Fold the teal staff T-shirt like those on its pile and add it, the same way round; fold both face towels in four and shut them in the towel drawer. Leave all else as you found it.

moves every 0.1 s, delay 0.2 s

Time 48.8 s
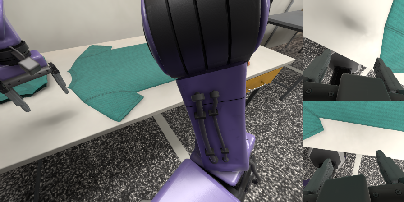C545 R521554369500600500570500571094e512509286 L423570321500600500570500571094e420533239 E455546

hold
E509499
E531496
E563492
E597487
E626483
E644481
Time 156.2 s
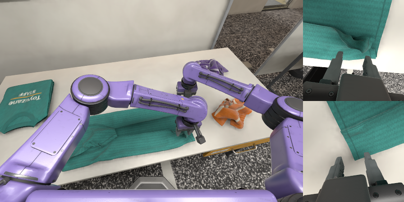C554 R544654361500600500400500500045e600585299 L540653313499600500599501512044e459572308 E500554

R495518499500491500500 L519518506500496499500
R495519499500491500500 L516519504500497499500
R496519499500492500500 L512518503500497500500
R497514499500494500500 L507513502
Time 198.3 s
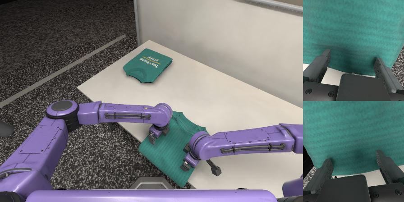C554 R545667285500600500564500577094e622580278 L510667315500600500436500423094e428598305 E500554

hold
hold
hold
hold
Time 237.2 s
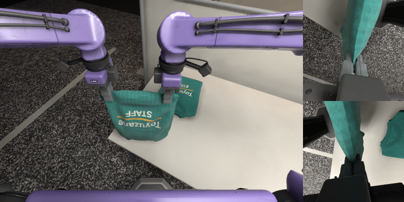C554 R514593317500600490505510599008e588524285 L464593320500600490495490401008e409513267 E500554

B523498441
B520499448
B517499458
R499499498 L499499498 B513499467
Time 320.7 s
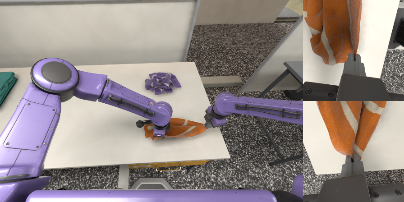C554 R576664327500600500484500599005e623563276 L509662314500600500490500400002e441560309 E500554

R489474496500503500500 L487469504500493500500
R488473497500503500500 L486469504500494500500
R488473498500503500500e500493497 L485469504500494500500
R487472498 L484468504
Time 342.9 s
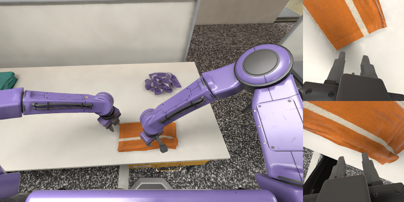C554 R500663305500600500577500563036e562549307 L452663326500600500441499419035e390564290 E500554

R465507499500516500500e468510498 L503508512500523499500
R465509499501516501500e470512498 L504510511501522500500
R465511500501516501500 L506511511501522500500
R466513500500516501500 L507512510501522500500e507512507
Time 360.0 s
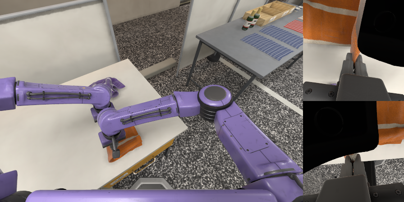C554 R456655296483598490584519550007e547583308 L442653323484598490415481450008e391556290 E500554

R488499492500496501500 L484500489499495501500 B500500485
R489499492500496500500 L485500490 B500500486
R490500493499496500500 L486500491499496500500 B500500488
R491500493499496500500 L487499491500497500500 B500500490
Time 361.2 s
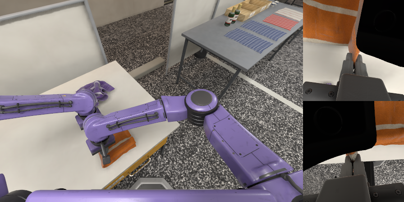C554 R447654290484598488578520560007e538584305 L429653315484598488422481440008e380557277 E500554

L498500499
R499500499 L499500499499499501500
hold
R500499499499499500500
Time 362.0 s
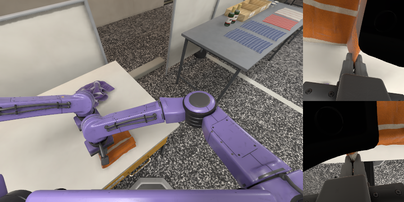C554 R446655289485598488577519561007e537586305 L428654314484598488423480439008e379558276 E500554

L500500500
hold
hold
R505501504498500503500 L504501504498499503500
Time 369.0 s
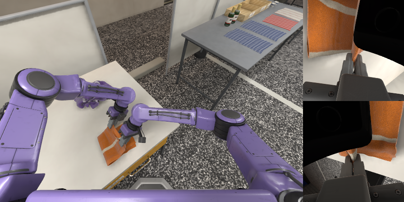C554 R464668304452579461561562549007e569607301 L445669328452578461439438451008e425568309 E500554

R509520507493500508500 L509518507493501508500
R509520507493500508500 L509519507494501508500
R508520506493500508500 L509519507494501508500
R506515503 L507514505
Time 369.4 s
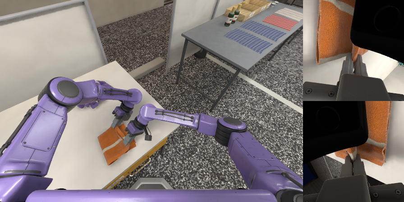C554 R467674306445571456555570545007e571614297 L448674330445571455445429456008e436578310 E500554

R503508502497501504500
R501503500 L501503501499500502500
hold
L500500500
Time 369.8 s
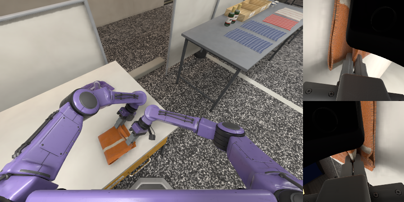C554 R469679308440564452550577540007e571617294 L450679332440564452450423460008e445588308 E500554

hold
hold
hold
hold
hold
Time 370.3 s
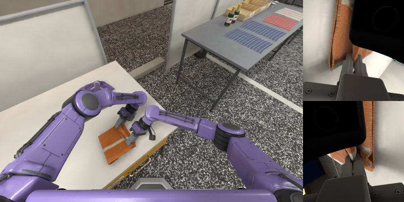C554 R469679308440564452550577540007e571618294 L450679332440564452450423460008e445588308 E500554

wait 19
R499498499500499500506 L499498499500500500505
R498496499500499500519 L498496498500500500518
R498494498 L498494498
R498494499500500500512 L498494499500500500512
R499493499 L498494499
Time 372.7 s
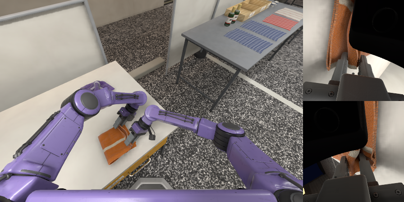C554 R469678308440564452550577540026e571617295 L450678332440564452450423460026e445587309 E500554

R500494500 L499495500
R502495501e503501499 L502495502
R504496503 L506495505
R508496506 L512496509
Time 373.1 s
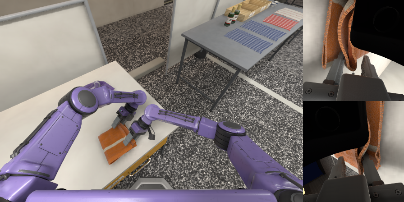C554 R468676307440564452550577540038e571617295 L449677332440564452450423460037e444585309 E500554

R512496510 L517496512
R516496513 L520497515
R518497514500500500503 L520497516500500500503
R519497515 L517497514
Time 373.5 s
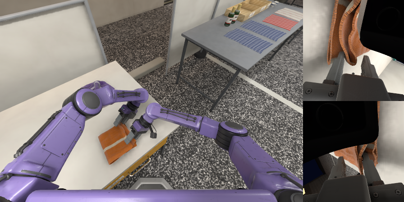C554 R471675309440564452550577540038e573616295 L453675334440564452450423460037e447586309 E500554

R519496515 L513496510501500499500
R518495514504500496500 L508494506505498496500
R518493513507500491500e512486507 L503493504509496492500e475472511
R518491511511500486500e513481509 L500490503513494489500
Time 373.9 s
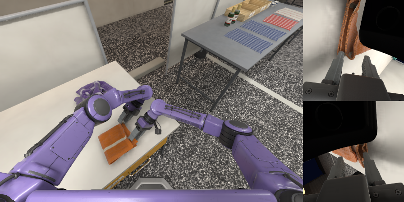C554 R477674314440564452550577540041e576615295 L458674338440564452450423460040e454592306 E500554

R519489509512500484500 L498488502515493487500
R520486509513500484500 L498485502516493486500
R522485508513500484500 L497482503516493486500
R524483507513500484500 L497480503516493486500
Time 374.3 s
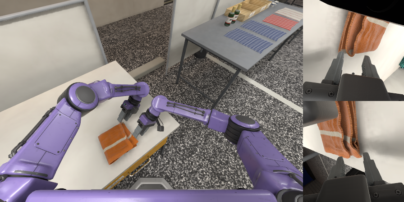C554 R483671317449576460560565548041e580610298 L458672339450576458445435447040e445581309 E500554

R525481505513500484500 L496478504516492486500
R526479504513500483500e511470509 L494476504516492486500
R526478504513500483500 L493475504515492486500
R527476503513500483500 L492473504515493486500e450471482
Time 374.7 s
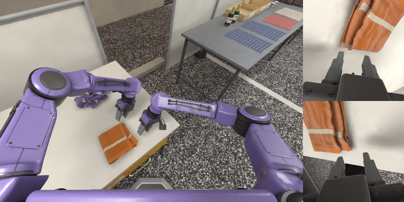C554 R490666320464589472569546555041e584601301 L457666341466589469441454433040e431568310 E500554

R528475503513500484500 L491471504515493486500
R529474502513500484500 L490469504516493486500
R528474502512500485500 L489470504515493487500
R521480501509500488500 L492478502511495490500
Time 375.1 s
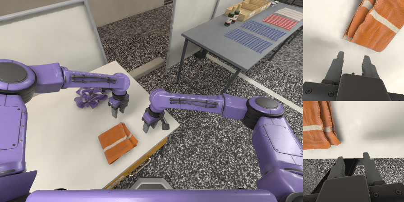C554 R498659321480597485576525560041e587591303 L454657342481597483442475423040e416558305 E500554

L496487501
hold
hold
hold
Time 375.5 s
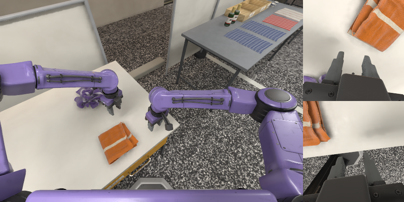C554 R505653321492599494578510562041e589582305 L452650343492600494444490418040e404552298 E500554

hold
R504498499500496500500e504503498 L499507483500504500508
R508495498500492500500e509502496 L498514467501507499517
R514493497501488499500 L498521454501511498500
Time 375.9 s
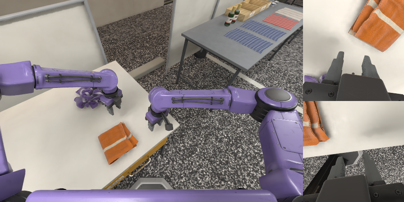C554 R505653321492600494578510562041e589582305 L452650343492600494444491417043e403552298 E500554

R518492496502486499500 L499522451502512497509e478506487
R520490496502484499500 L499523452501512497500e480509489
R522489496502482499500 L499523456501512497509
R524488496502480498500 L499524461501512497500
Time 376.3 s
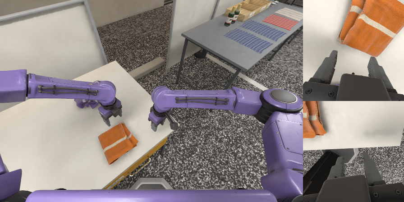C554 R509651320493600495570508571041e592582304 L451656330494600496436493424066e399552295 E500554

R525488495502479498500 L500524466501513497509
R526488496502479498500e522497488 L500524471501513497500
R526488495502479498500 L500524476501512497509
R526488495502479498500 L500525482501512497500
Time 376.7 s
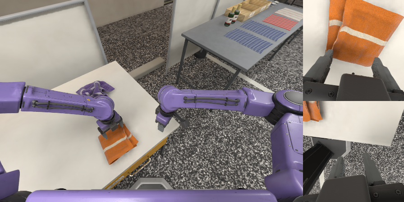C554 R516648319496600496553506584041e598580301 L451664318496600498426496433084e394556292 E500554

R525488495502480498500 L500525488502512497500
R523489496502481498500 L500525493
R521490496502482499500 L500524496
R519491497502484499500 L500524498e504517506
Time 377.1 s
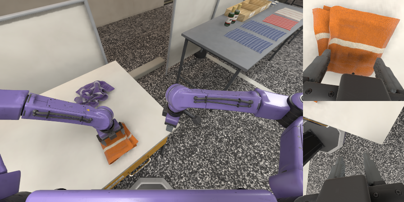C554 R524643318498600498534503594041e604578297 L451671313499600500418499443093e393560292 E500554

R516492498502487499500 L500523500
R511495498501491499500 L500517500
L499510500
hold
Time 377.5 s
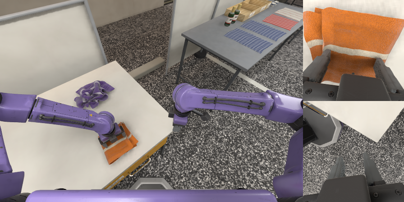C554 R530641317499600500517500598041e609577293 L451679312500600500416500445093e393565294 E500554

hold
hold
L500504500
L500506500
L500506500
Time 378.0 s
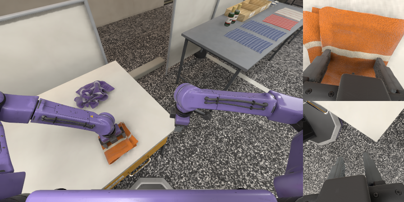C554 R531640316500600500514500599041e611576292 L451680312500600500416500445093e394566294 E500554

hold
hold
hold
L496503497499498500500
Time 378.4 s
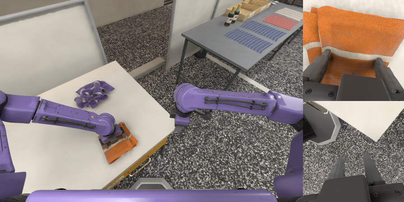C554 R531640316500600500514500599041e610576292 L451682312500600501416500445094e394567295 E500554

L492503493499495500500
L487503489499492500500
L483502486500490500500
L481502484500489501500
L480502483500488501500
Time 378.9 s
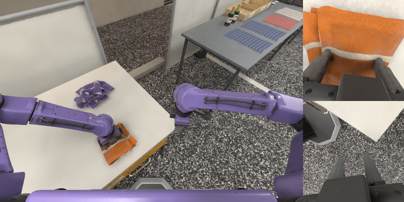C554 R531640316500600500514500599041e610576292 L449682310501600500419501441094e393567294 E500554

L479503482499487501500e480504481
L478503481499486500500e479505478
L476503480499485500500e476504474
L475502479500484500500
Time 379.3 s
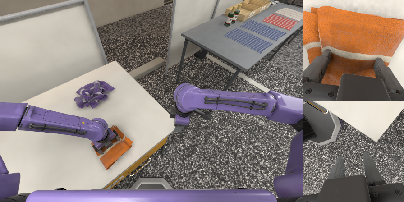C554 R531640316500600500514500599041e610576292 L443682306500600501427501431093e388567289 E500554

L474502478500483501500
L473502477499483501500
L472503476499482501500
L472502476499482500500
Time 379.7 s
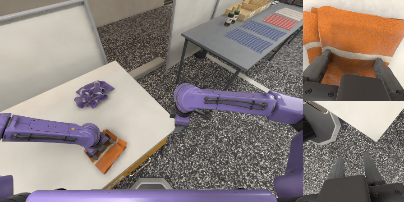C554 R531640316500600500515500599041e610576292 L436682300501600501440501420093e380567281 E500554

L471502475500482500500
L470502475500481500500
L470502475499481501500
L470502474499480501500
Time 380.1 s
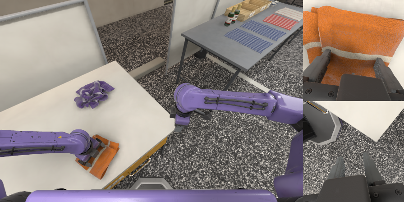C554 R531640316500600500514500599041e610576292 L428681293501600501455501411093e373569268 E500554

L472503474499481500500e492547397
L473503473499481500500e504551392
L472503472499481500500
L469502472499480501500
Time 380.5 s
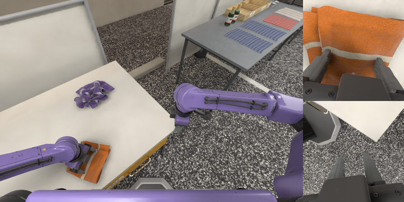C554 R531640316500600500515500599041e610576292 L419682285501600501474501403093e366578243 E500554

L468502472499480501500
L468502473499480501500
L468503473499480501500
L468503474499480501500e522498455
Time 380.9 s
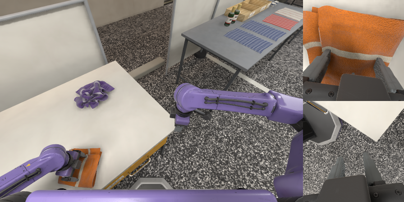C554 R531640316500600500515500599041e610576292 L410681278501600500495501400093e371588216 E500554

L469502474499481501500e523497459
L470502474499481501500
L471502475499482501500
L471503475500482501500e515487477
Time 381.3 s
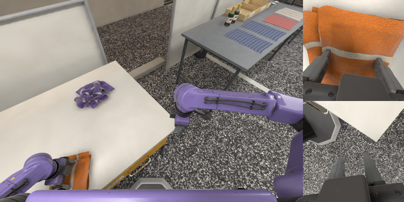C554 R531641316500600500515500599041e610576292 L400682269501600500518500402093e380587198 E500554

L472503476500483501500e510482482
L473502477499483500500e504477489
L475502478499484500500e501476494
L475502479499484500500e500477497
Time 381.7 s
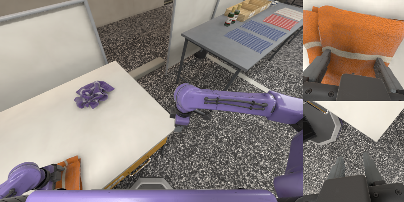C554 R531641316500600500515500599041e610576292 L393682263500600501533501406093e383584192 E500554

L477503480499485500500e498477500
L477502481499486500500e497476501
L479502483500487501500e497477503
L480502484500488501500e499483502
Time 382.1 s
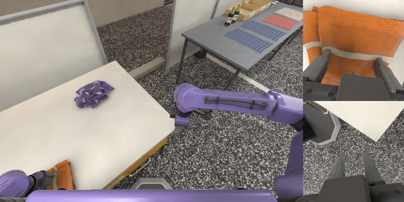C554 R531640316500600500514500599041e610576292 L386682257500600500548500412093e384577190 E500554

L482502485500489500500e501486499
L485502486499490500500e500488500
L488502490
hold
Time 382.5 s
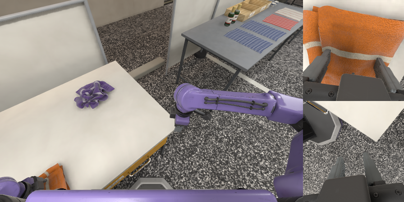C554 R531641316500600500515500599041e610576292 L381682252500600501559501419093e384571190 E500554

hold
hold
hold
L499496499500500500497
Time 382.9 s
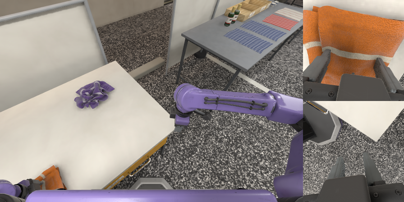C554 R531641316500600500515500599041e610577292 L379682251500600500562500422093e384569190 E500554

L499490499e501488500
L500484499
L500481500500500500497e501480503
L501480501e502481502
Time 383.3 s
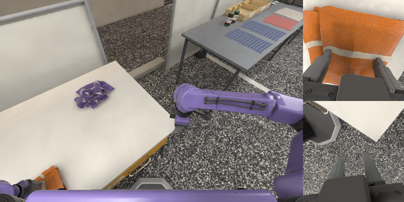C554 R531641316500600500515500599041e611576292 L379680250500600500562500422090e384568190 E500554

L502480502500500500497e501481504
L502481505500502500500
L503482510500505500495
L504482518500507500500
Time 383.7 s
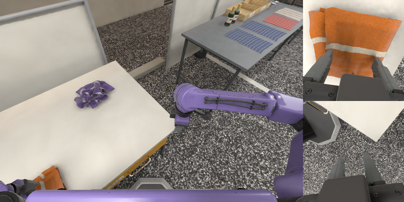C554 R531640316500600500514500599041e610576292 L379674251500600500562500422084e385561190 E500554

L506482526500508500495
L508482536500508500500
L510482542500508500495
L513483547500509500500
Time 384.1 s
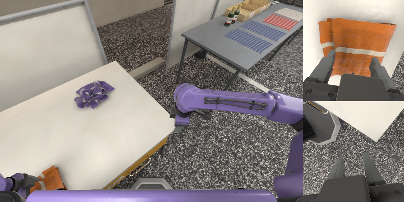C554 R531640316500600500515500599041e611576292 L380668256500600500557500418074e384559192 E500554

L515483549500509500495
L518484550500509500500
L521485549500508500495
L525486546500508500500
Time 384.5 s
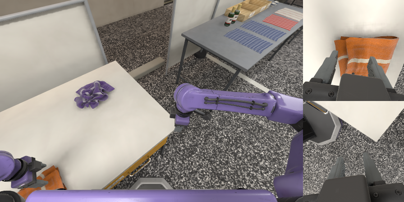C554 R531641316500600500514500599041e611576292 L384663270500600500549500413064e378561200 E500554

L528487541500508500497
L531489536500509500500
L534490532500509500497
L536491530500509500500
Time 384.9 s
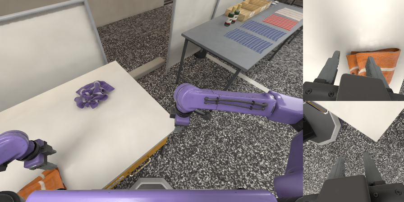C554 R531641316500600500515500599041e611576292 L391659284500600500541500409056e372565211 E500554

L537491529501509500497
L538491529500509500500
L540491530501509500496
L541492531500509500500
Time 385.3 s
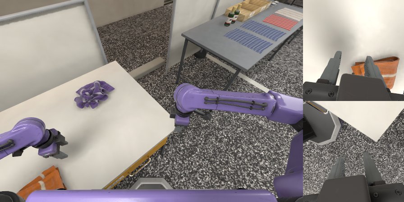C554 R531641316500600500515500599041e611576292 L402656294500600500532500405050e368569223 E500554

L543493531500509499497
L545493532500510499500
L547493531500510500497
L548494531500510500500
